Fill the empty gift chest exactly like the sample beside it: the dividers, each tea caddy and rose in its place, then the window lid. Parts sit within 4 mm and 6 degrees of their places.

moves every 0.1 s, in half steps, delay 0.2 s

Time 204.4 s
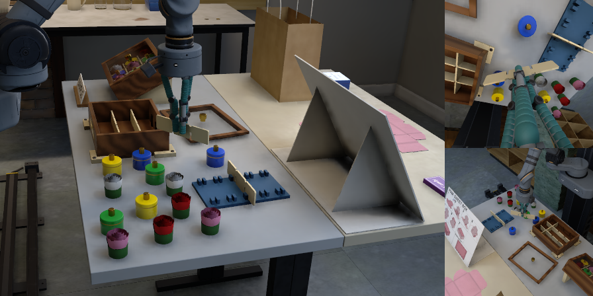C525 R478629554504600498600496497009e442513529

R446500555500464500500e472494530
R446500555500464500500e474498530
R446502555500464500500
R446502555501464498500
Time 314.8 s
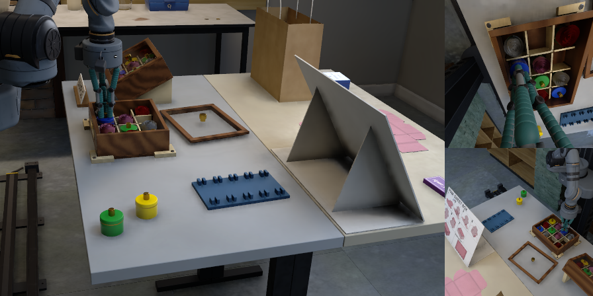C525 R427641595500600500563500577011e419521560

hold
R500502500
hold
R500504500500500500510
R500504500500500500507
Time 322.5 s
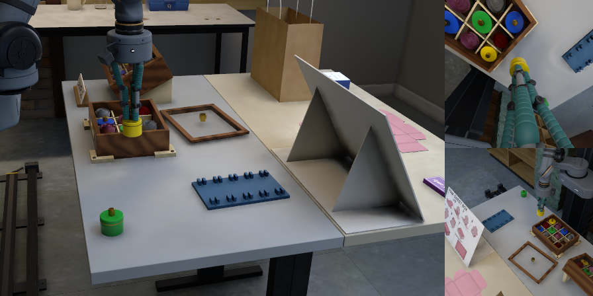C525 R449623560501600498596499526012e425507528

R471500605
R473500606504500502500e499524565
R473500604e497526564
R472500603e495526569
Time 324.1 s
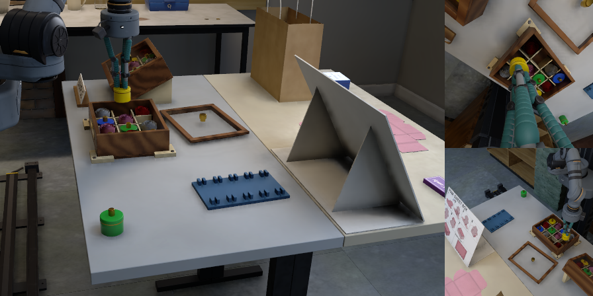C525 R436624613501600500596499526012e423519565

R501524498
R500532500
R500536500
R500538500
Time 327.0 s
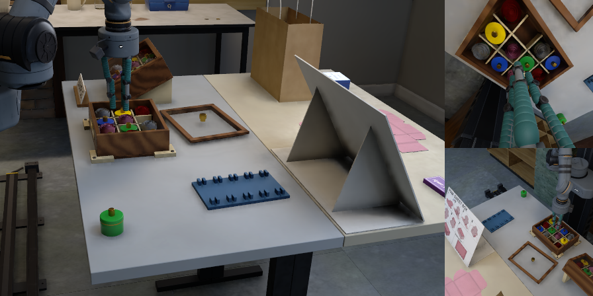C525 R439630584501600500596499527027e424515545

R513508397
R512508394
R514506395498500499500
R513506397
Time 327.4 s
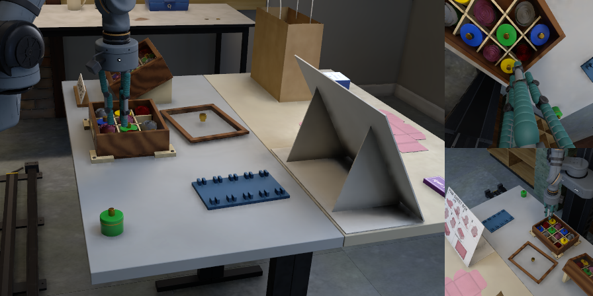C525 R442632560500600500596500527027e424511531

R513508397
R514508395
R514508395
R513508397e494502437
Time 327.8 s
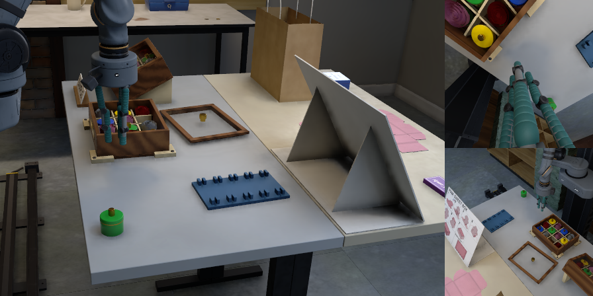C525 R444634538500600501596500527027e424508517

R513506397e492504431
R512506394e499504435
R514508395e502504438
R514508395496500498500
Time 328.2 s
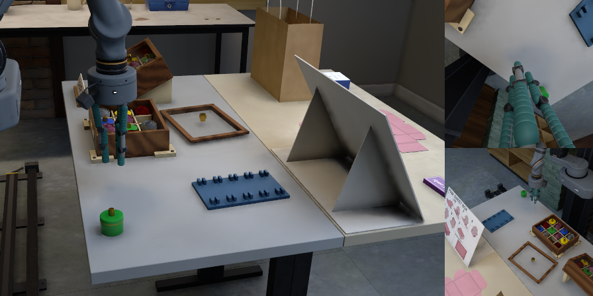C525 R447635514500600501596500527027e424509502

R512508394
R512506399
R514506406
R511506427
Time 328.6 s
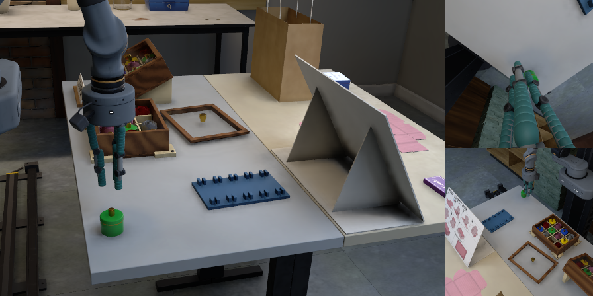C525 R449637492500600500596500527027e424510488

R508504451
R504502476
hold
hold
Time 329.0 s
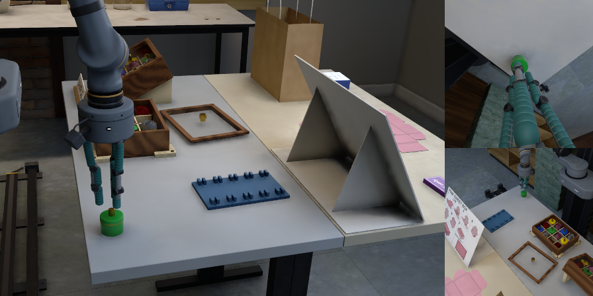C525 R451638480500600500596500527027e425512481

hold
R500510500
R500522500
R500528500
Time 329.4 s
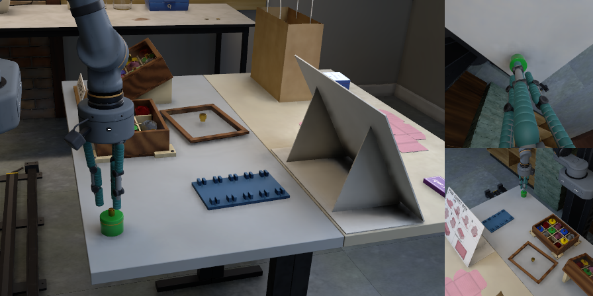C525 R451639480500600500596500527027e425512481

R500526500
R500516500
hold
hold
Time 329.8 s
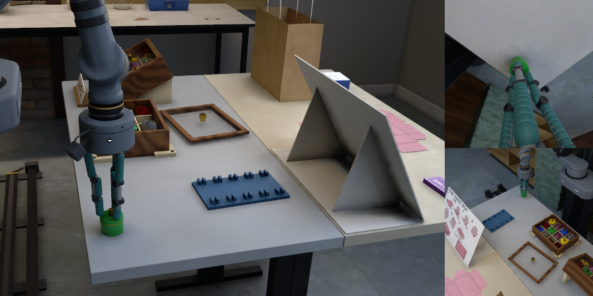C525 R451644480500600500596500527027e430515481

R500500500500500500473
hold
R500500500
hold
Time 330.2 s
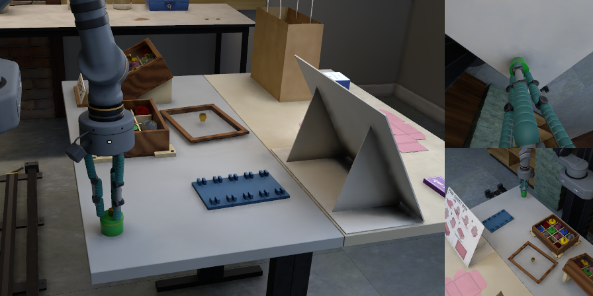C525 R451644480500600500596500527019e430515481

hold
hold
hold
hold
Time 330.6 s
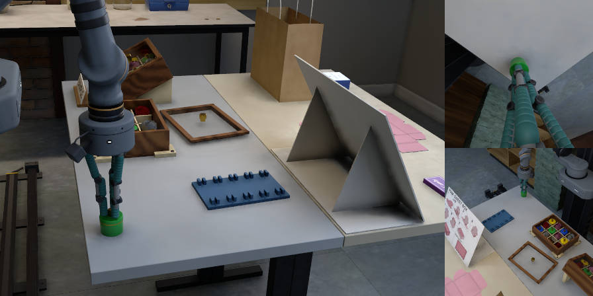C525 R451644480500600500596500527012e430515481

R500482500
R500460500
R500438500
R500424504
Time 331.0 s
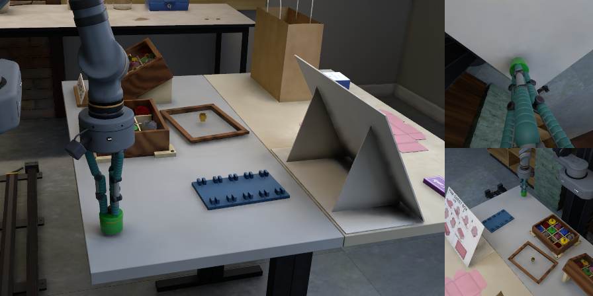C525 R451640480500600500596500527012e426513481

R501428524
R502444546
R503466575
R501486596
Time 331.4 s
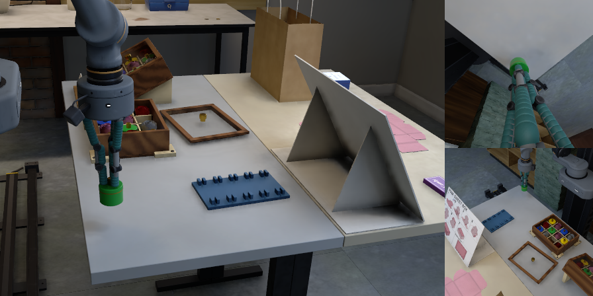C525 R451625485501600499596500527011e415504484

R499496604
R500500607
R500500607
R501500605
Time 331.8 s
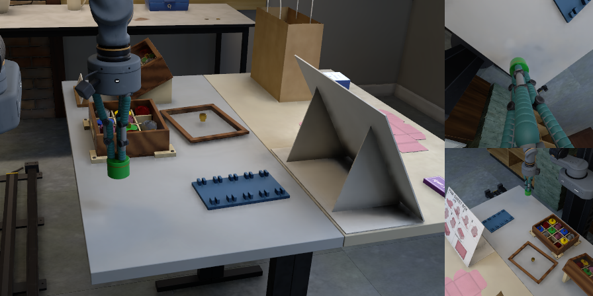C525 R451623507501600498596500527011e417503496

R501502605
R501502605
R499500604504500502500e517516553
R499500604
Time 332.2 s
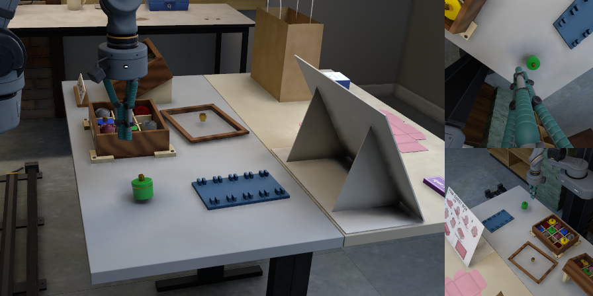C525 R452623530501600498596500527002e421504509

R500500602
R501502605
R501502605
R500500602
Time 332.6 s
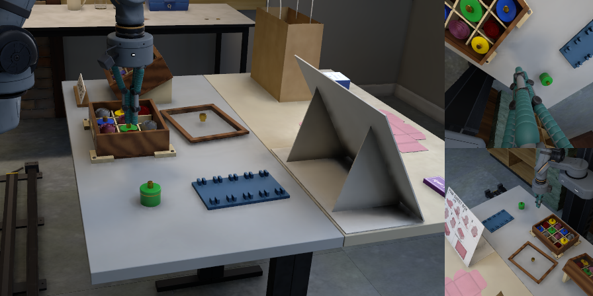C525 R452623553500600499596500526002e425507522

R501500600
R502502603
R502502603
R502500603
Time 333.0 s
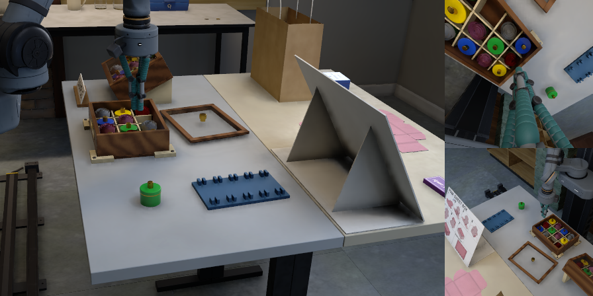C525 R453623575500600499596500526002e429512538

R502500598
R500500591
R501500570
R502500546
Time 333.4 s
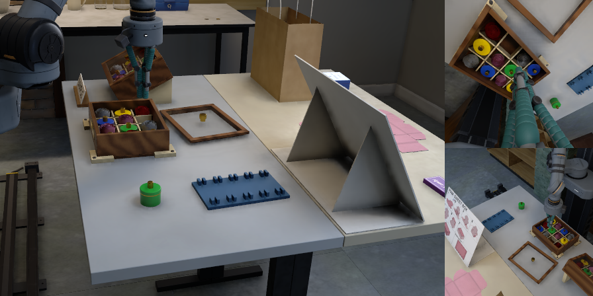C525 R453623597500600499596500526002e431517554

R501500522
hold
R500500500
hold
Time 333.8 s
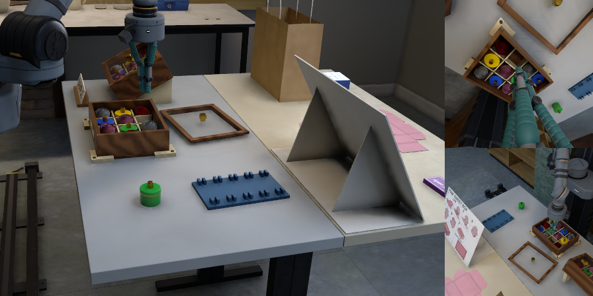C525 R454623604501600499596499526002e432519559

R499500497499498502525
R503502484
R507506464500500500500
R509510439
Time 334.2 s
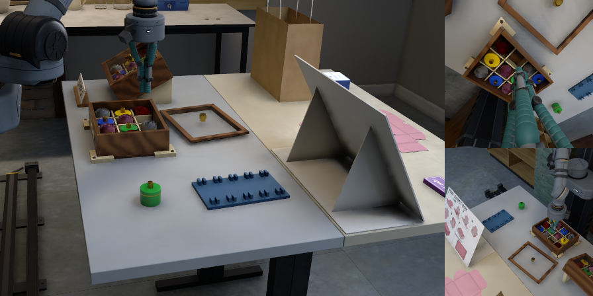C525 R454624602500600499596500527007e432518558

R512512420
R515512409e502490434
R515514402
R514514400
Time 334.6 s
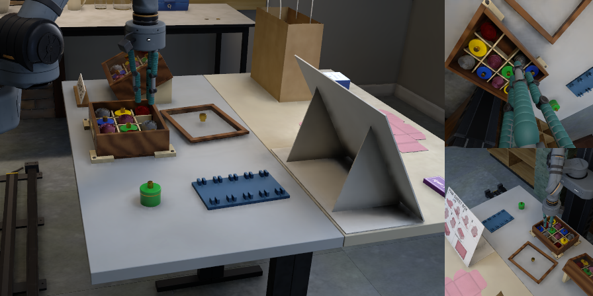C525 R456626586500600500596500527027e432516547

R513514401
R515516402
R515516402498502499500
R516514400
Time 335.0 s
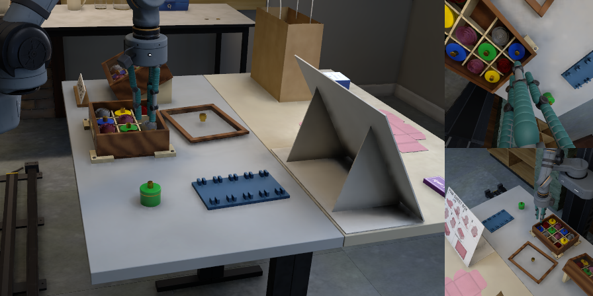C525 R459630564500600500596500527027e433514533

R515514402
R513514401
R514514400
R516514400
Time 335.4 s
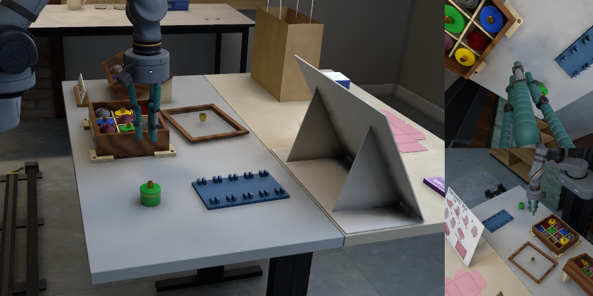C525 R462633542500600500596500527027e434512520

R515516402
R514516406
R513514412
R511508433
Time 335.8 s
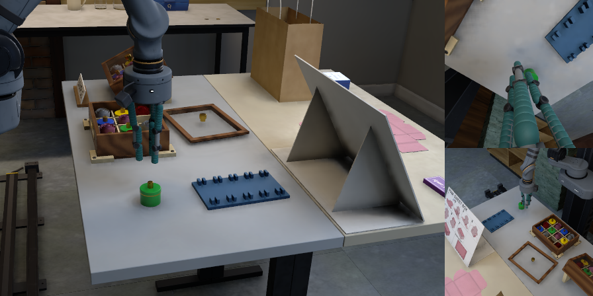C525 R465636521500600500596500527027e436513508

R506506455
R503504477
hold
hold
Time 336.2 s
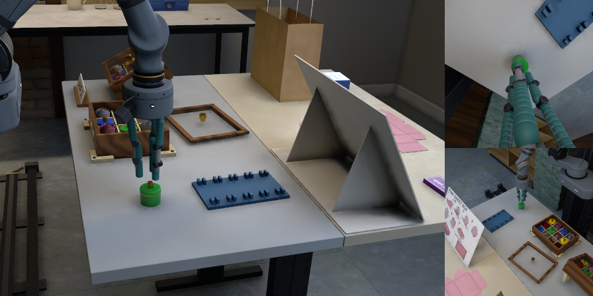C525 R466638510500600500596500527027e437514501

hold
R503502499
R503506499
R503514499e504510500
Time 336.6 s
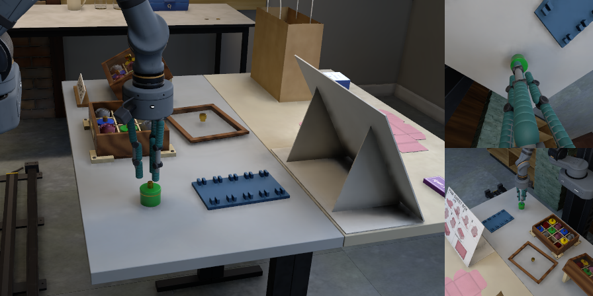C525 R466638510500600499596500527027e437514501

R502522501e506516500
R500524500
R498522499
R500514500
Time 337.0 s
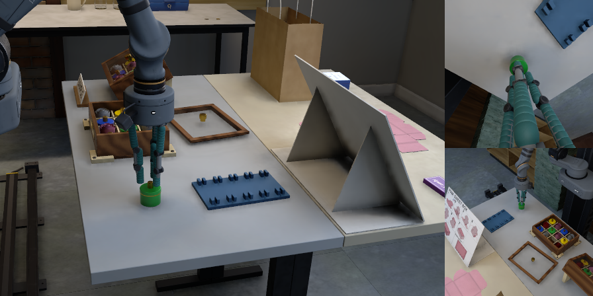C525 R467642510500600499596500526027e439517501

hold
R500500500
R500500500501500498473
hold
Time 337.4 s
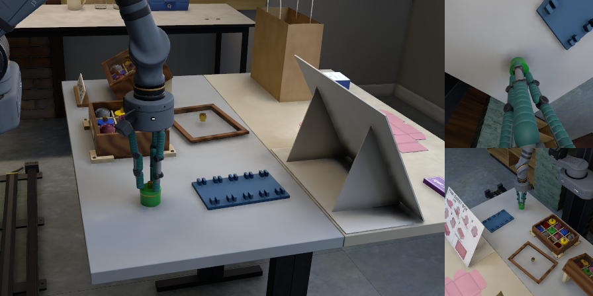C525 R467644510500600499596500527027e440518502

hold
hold
hold
hold
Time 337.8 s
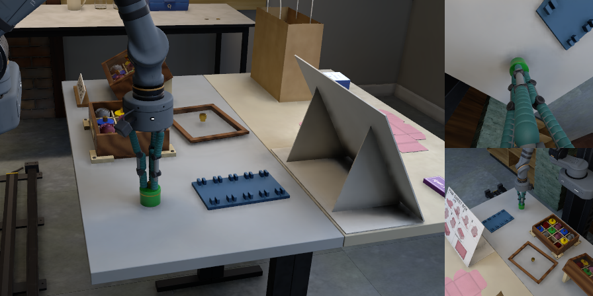C525 R467644510501600500596499527012e440518502

hold
hold
R500480500
R500458500
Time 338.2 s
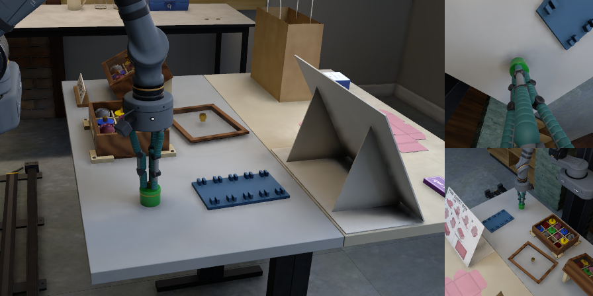C525 R467644510501600500596499527012e440518502

R499434502
R500420506
R496430529499500502500
R492448555
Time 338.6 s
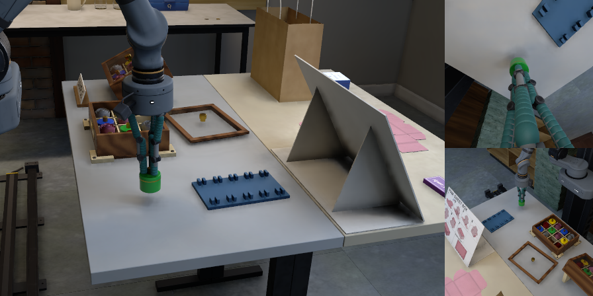C525 R467631510501600500596499526012e432510499

R489470582
R486486600
R484496609
R483500608
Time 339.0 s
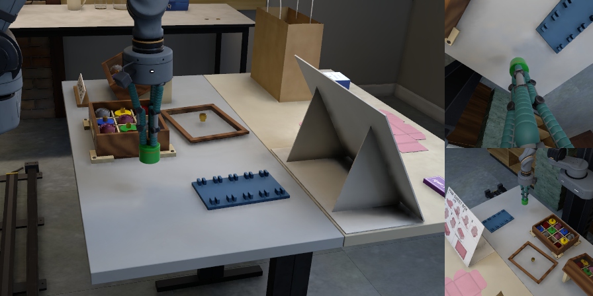C525 R464623526501600499596500526012e428507508

R482502610
R483502608
R483502606
R483500606502500501500
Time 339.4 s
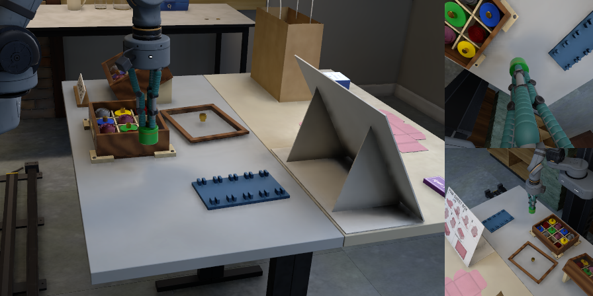C525 R461623550501600498596500526012e430508523

R483500608e503520564
R483500608
R483500606
R485500607
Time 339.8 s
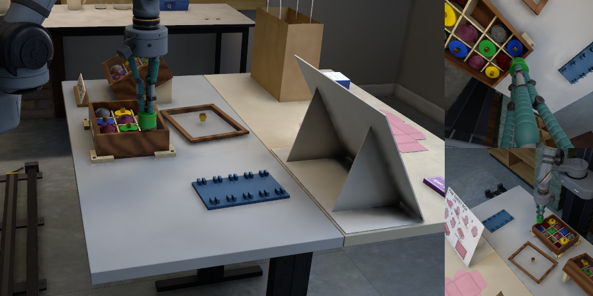C525 R457623574500600498597500526012e431513538

R485502602
R485502596
R488500575
R492500551
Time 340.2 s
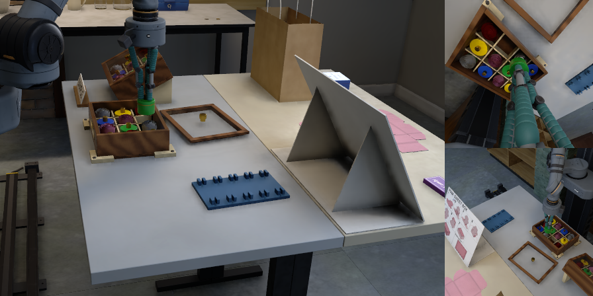C525 R454624597500600499597500526012e432517554

R496500524502500501500
hold
hold
hold
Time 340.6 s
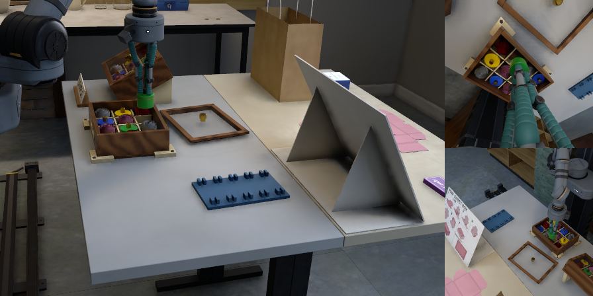C525 R453624604500600499597500526012e432519559

hold
R500502500
R500506500502500501500
R498514499
R499522497
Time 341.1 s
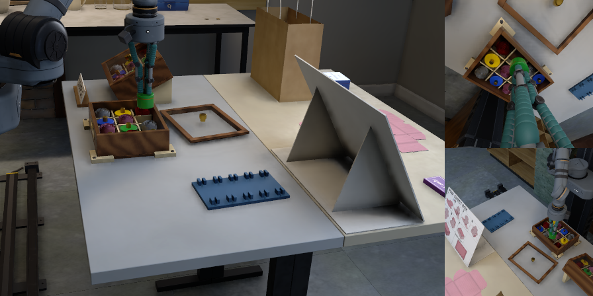C525 R453624604500600499597500526012e432519559

R501532498
R500538500
R500538500501500498500
R500538500
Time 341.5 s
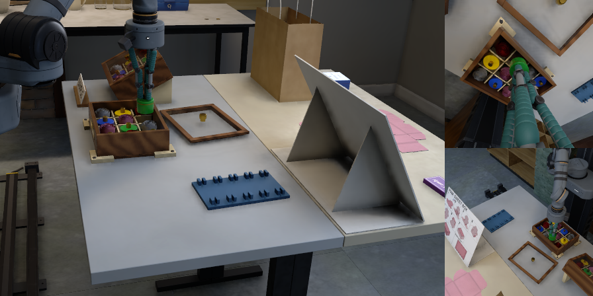C525 R453630603500600500596500526012e433522561

R500536500
R501534498
R501530498
R500524500
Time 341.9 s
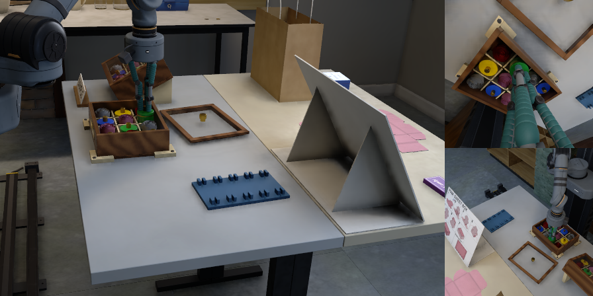C525 R453638604500600500596499526012e434526564

R500514500
hold
hold
R502504501500500500510
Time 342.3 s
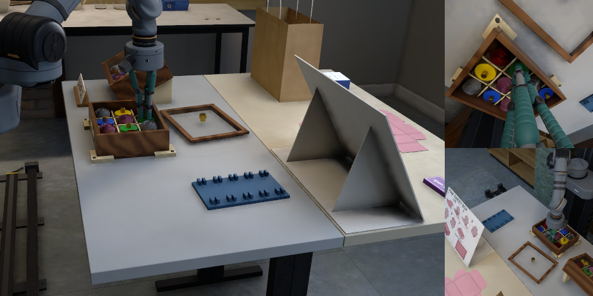C525 R453642603500600500596499526012e435528565

R502504501500500500507
hold
hold
hold
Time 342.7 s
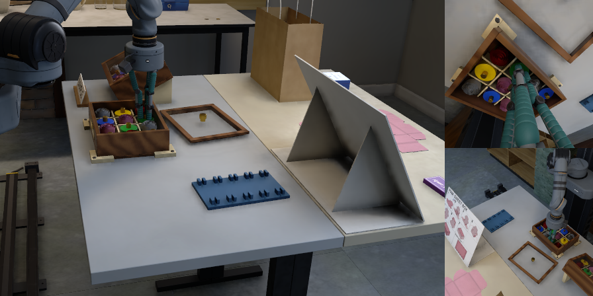C525 R453642603500600500596499526018e435528565

hold
R500484500e496494490
R500468500e494486484
R506452502e494476482
R514450508500500500517
